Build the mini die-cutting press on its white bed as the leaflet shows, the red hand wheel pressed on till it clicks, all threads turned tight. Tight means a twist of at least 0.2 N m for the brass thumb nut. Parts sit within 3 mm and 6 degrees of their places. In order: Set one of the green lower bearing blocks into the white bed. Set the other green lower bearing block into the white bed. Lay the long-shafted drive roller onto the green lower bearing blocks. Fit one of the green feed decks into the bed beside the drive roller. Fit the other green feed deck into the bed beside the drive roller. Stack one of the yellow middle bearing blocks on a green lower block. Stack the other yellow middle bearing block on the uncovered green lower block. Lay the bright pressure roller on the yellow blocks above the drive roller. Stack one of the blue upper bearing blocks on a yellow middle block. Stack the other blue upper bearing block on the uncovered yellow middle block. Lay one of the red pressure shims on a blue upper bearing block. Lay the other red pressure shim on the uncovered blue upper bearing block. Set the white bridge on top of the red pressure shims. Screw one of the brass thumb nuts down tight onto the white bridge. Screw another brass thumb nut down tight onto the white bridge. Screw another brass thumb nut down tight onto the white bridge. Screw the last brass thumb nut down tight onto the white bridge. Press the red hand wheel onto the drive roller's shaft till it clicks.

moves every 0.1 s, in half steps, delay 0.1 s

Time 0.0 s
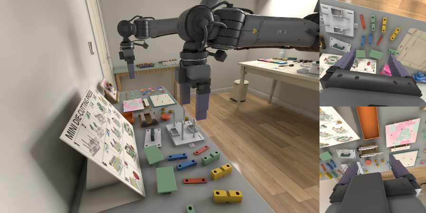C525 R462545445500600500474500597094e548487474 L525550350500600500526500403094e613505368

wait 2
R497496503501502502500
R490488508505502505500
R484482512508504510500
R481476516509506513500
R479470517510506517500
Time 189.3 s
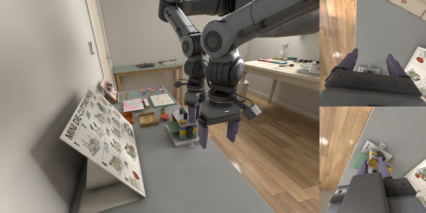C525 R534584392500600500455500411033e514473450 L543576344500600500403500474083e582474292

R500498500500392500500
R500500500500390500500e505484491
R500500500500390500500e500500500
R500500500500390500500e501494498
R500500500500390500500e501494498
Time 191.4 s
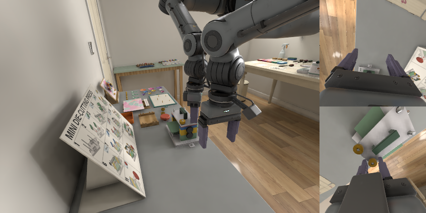C525 R534583392500600500528500596033e516466446 L543576344500600500403500474083e583474292

R500500500500512500500
R500500500500550500500
R500500500500590500500
R500500500500606500500
R500500500501608498495
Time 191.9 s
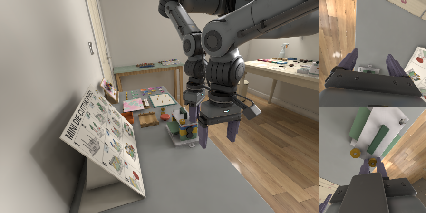C525 R534583392500600500561501579023e515470448 L543576344500600500403500474083e583474292

R500500500501608498500
R500500500500608500500
R500500500500608500500
R500500500500608500500
R500500500500610500500
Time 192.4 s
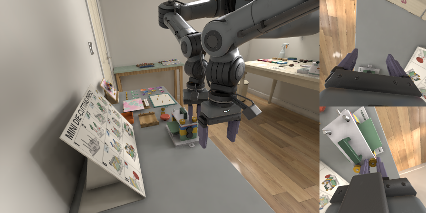C525 R534583392500600500599500487023e513480453 L543576344500600500403500474083e583474292

R500500500500610500500
R500500500500608500500e500508506
R500500500500608500500e499498504
R500500500500610500500e499498502
R500500500500610500500e499504504
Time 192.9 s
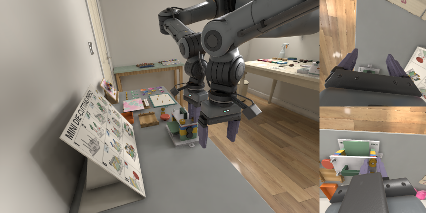C525 R534583392500600500538500407023e513486455 L543576344500600500403500474083e582474292

R500500500500610500500e499498502
R500500500500610500500e499498502
R500500500500608500500e499498502
R500500500500608500500e499502502
R500500500500610500500e499502502
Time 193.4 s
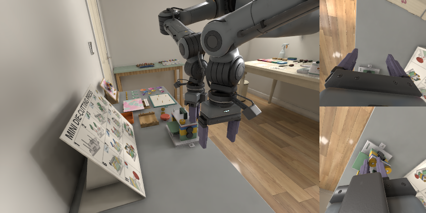C525 R534584392500600500439500421023e513486456 L543576344500600500403500474083e582474292

R500500500500610500500e499502502
R500500500500608500500e499500502
R500500500500608500500e499502502
R500500500500610500500e499500502
R500500500500610500500
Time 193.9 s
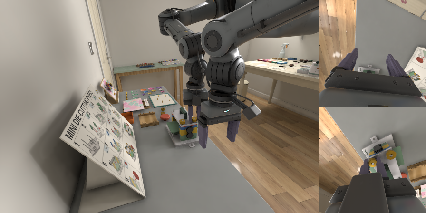C525 R534584392500600500401500514023e513486456 L543576344500600500403500474083e582474292

R500500500500610500500e502522509
R500500500500602500500e500512506
R500500500500562500500
hold
R500500500500504500500
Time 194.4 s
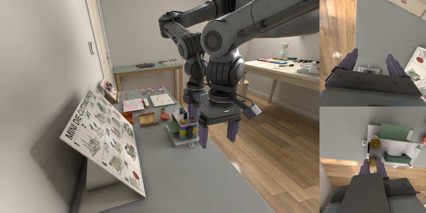C525 R534584392500600500449500586023e514490457 L543576344500600500403500474083e582474292

hold
hold
R500500500500498500510
hold
R500500500500496500500
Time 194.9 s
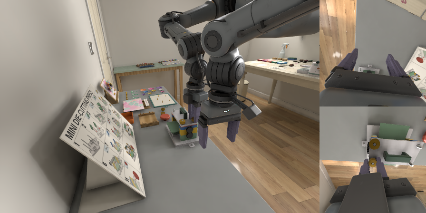C525 R534584392500600500450500587023e514490457 L543576344500600500403500474083e582474292

R500500500500488500500
R500500500500450500500
R500500500500410500500e497468489
R500500500500392500500
R500500500500390500500
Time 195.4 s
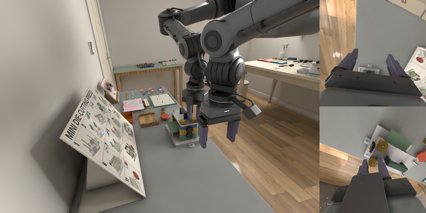C525 R534584392500600500416500554033e513486456 L543576344500600500403500474083e582474292

R500500500500390500500
R500500500500388500500e503464482
R500500500500388500500
R498500499500390500500e505458483
R500500500500390500500
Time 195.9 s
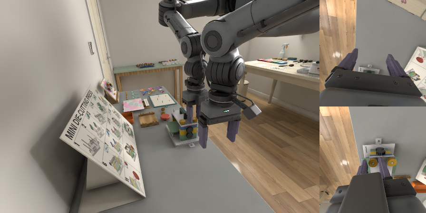C525 R534584392500600500412500452033e514477452 L543576344500600500403500474083e582474292

R500498500500390500500
R500500500500390500500e510462478
R500500500498390499500e505474489
R500498500498390499500
R500498500500390500500e501494498
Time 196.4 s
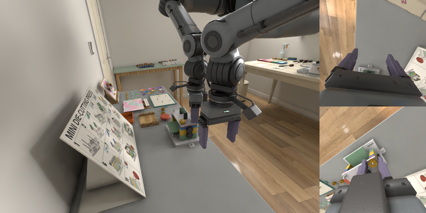C525 R534584392500600500500500400033e516468447 L543576344500600500403500474083e582474292

R500500500500390500500e500502500
R502502501500390500500e501498498
R500500500499390502500e500502500
R500500500500388500500e496508505
R500500500500388500500e500498500
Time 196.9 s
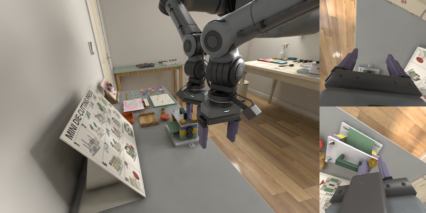C525 R534584392500600500587500451033e516466446 L543576344500600500403500474083e582474292

R498500499500390500500e498498501
R500500500500390500500e496506505
R500500500500398500500
R500500500500436500500
R500498500500478500500
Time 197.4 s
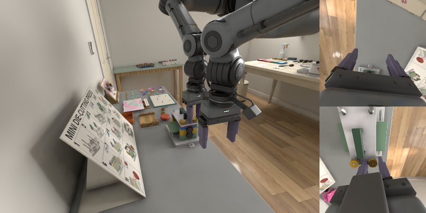C525 R534584392500600500589500546033e516466446 L543576344500600500403500474083e583474292

R500500500
hold
R500500500500500500481
hold
R500500500500502500500
R500500500500504500500
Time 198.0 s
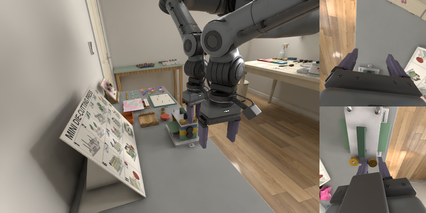C525 R534584392500600500587500550029e516465445 L543576344500600500403500474083e583474292

R500500500500512500500
R500500500500546500500
R500500500500580500500
R500500500500596500500
R500500500500598500500
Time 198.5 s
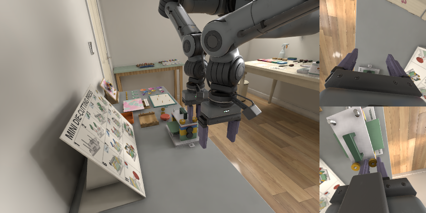C525 R534584392500600500600500508024e515469447 L543576344500600500403500474083e583474292

R500500500500598500500
R500500500500598500500
R500500500500598500500
R500500500500598500500
R500500500500598500500
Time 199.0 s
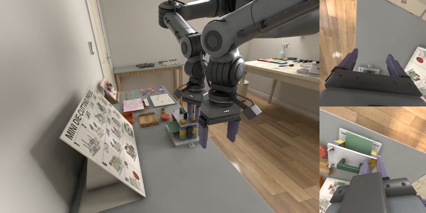C525 R534584392500600500565500424024e513479453 L543576344500600500403500474083e583474292

R500500500500600500500
R500500500500600500500
R500500500500594500500e500512506
R500500500500576500500e501494498
R500500500500558500500
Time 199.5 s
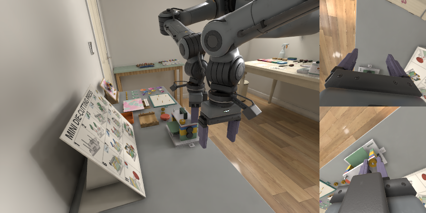C525 R534584392500600500479500402024e513486456 L543576344500600500403500474083e583474292

R500500500500548500500
R500500500500546500500e499506504
R500500500500546500500e499492498
R499500502500544500500e499490498
R499500502500534500500
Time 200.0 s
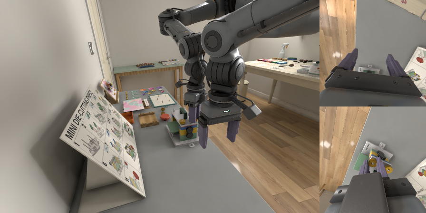C525 R534584392500600500437500422024e513486456 L543576344500600500403500474083e582474292

R499500502500524500500
R500500500500518500500
R500500500500496500500
hold
R500500500500496500500
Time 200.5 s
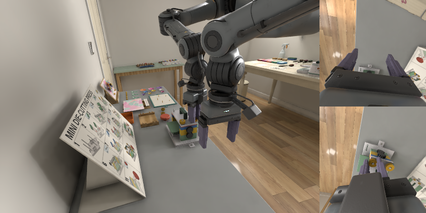C525 R534584392500600500428500430024e513487456 L543576344500600500403500474083e582474292

hold
hold
R500500500500524500500
R500500500500548500500e499490498
R500500500500558500500
R500500500500556500500
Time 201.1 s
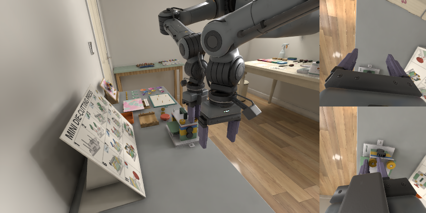C525 R534584392500600500415500448025e513486456 L543576344500600500403500474083e582474292

R500500500500536500500
hold
hold
R500500500500524500500e499488496
R500500500500548500500e499486496
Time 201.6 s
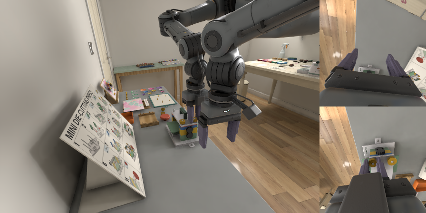C525 R534584392500600500405500470024e513488456 L543576344500600500403500474083e583474292

R500500500500556500500
R500500500500554500500
R500500500500536500500
hold
hold
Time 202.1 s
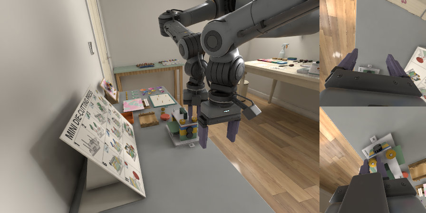C525 R534584392500600500400500508024e514488456 L543576344500600500403500474083e582474292

R500500500500530500500e497480495
R500500500500554500500
R500500500500560500500e499502504
R500500500500556500500
R500500500500534500500
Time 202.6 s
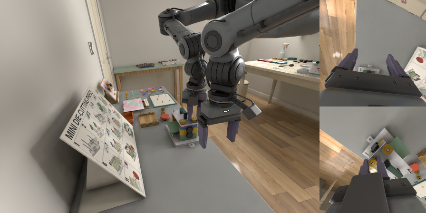C525 R534584392500600500410500543025e513486456 L543576344500600500403500474083e583474292

hold
hold
R500500500500502500510
R500500500500500500509
R500500500500498500500
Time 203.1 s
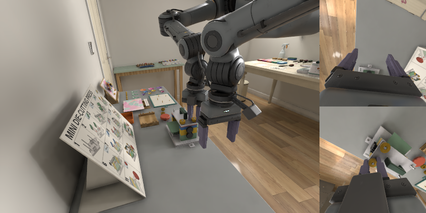C525 R534584392500600500414500552024e513487456 L543576344500600500403500474083e583474292

R500500500500488500500
R500500500500446500500
R502500501501404498500
R500500500501388498500e499466487
R500500500500384500500
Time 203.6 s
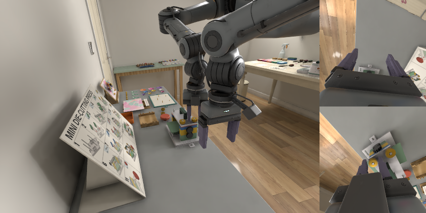C525 R534584392500600500400500504033e513485455 L543576344500600500403500474083e583474292

R500500500500384500500e503460482
R500500500500384500500
R500498500498384499500
R500500500500386500500e507458481
R500500500500386500500
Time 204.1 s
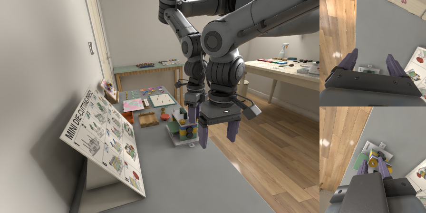C525 R534584392500600500452500412033e514475451 L543576344500600500403500474083e582474292

R502498501500384500500
R500498500500384500500
R500500500500386500500e508478486
R500500500500384500500e501494498
R498500499500392500500e500502500
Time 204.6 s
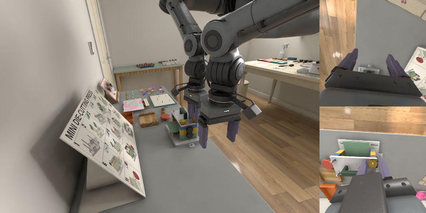C525 R535584392500600500558500418033e517465445 L543576344500600500403500474083e583474292

R500502500500434500500
hold
hold
R499500502500500500500
hold
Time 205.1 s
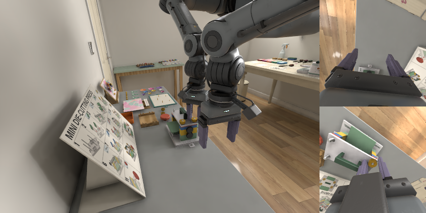C525 R535584392500600500585500448033e517465445 L543576344500600500403500474083e582474292

R500500500500500500481
Re496508505
R500498500500502500500e492518512
R500500500500504500500e492520512
R500500500500506500500e496512507
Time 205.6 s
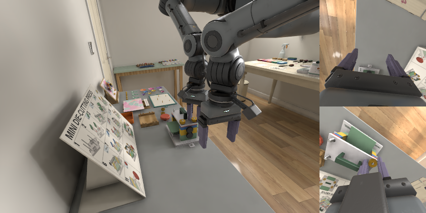C525 R534584392500600500585500447025e516467446 L543576344500600500403500474083e582474292

R501502498500512500500e495510505
R500502500500520500500
R500502500500532500500
R500502500500544500500
R500500500500548500500
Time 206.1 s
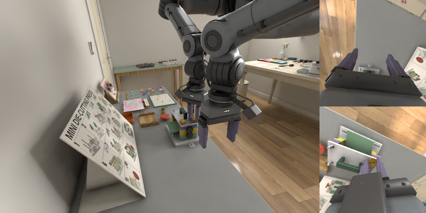C525 R534584392500600500573500432023e515470448 L543576344500600500403500474083e583474292

R500500500500550500500
R500500500500488500500
hold
hold
hold
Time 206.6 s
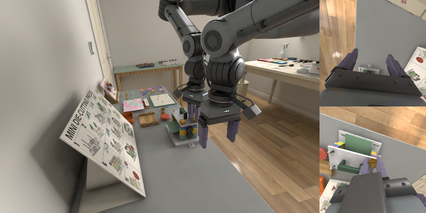C525 R534584392500600500568500426023e514472449 L543576344500600500403500474083e583474292

hold
R500500500500524500500
R500500500500550500500
R500500500500560500500
R500500500500558500500
R500500500500536500500
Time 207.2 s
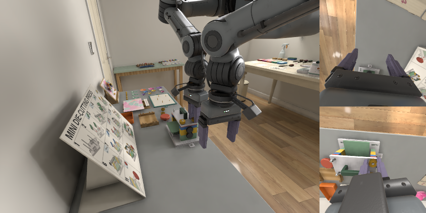C525 R535584392500600500545500411025e514475450 L543576344500600500403500474083e583474292

hold
hold
R498500499500502500515
hold
hold
hold
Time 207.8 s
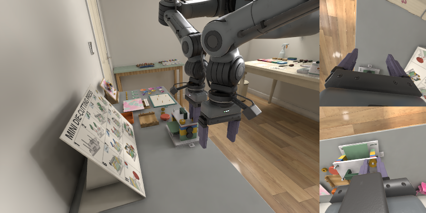C525 R535584392500600500530500405026e514476451 L543576344500600500403500474083e583474292

hold
hold
R502496501
R501476502
R499452504e494464507
R493422511e490442520
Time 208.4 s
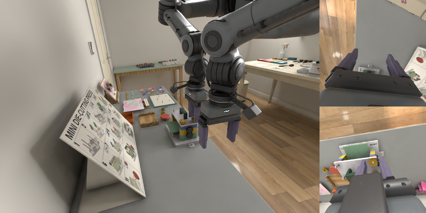C525 R535581392500600500530500405039e513475452 L543576344500600500403500474083e583474292

R486402521500498500500e489430534
R472416548500492500500
R459448574500484500500
R451494588501476498500
R446534591502470499500
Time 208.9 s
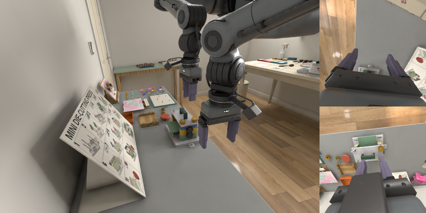C525 R529561403499600500536500407039e509459466 L543576344500600500403500474083e583474292

R449558590502468501500
R452566586500466500500
R452568584500464500500e496524567
R451568582500464500500e499536570
R453570582500466500500e502552575
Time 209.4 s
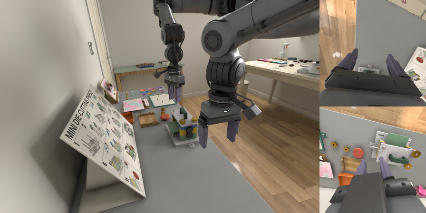C525 R514575427500600500563500422039e506464487 L543576344500600500403500474083e583475292

R452570584500470500500e510558577
R453570582500476500500e515560575
R456568577500482500500e517550561
R467556559500490500500e513536537
R478542535499496502500e510528524
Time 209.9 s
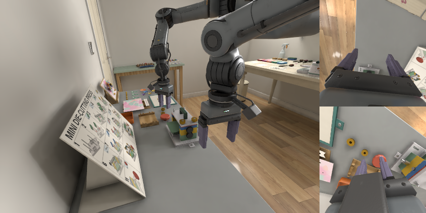C525 R501595450501600500581500441039e509479507 L543576344500600500403500474083e583474292

R490522514e506520510
Re503508505
hold
R500500500
R500500500 L500500500
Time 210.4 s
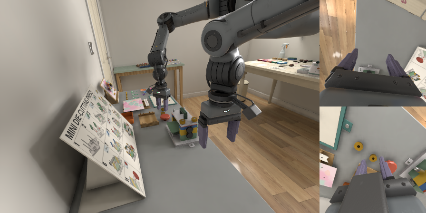C525 R498601455500600500582500442039e511483510 L543576344500600500403500474083e583474292

hold
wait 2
R501516498500510500500
R501532496501518498500
R501532498501514498500
R500526500
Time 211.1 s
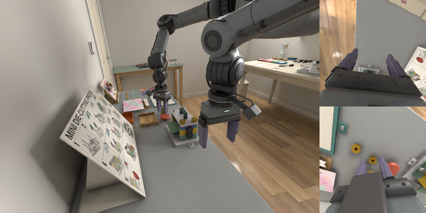C525 R499605454501600501577500436039e511486509 L543576344500600500403500474083e583474292

R500514500
hold
R500500500
hold
R500500500500500500474
R500500500
hold
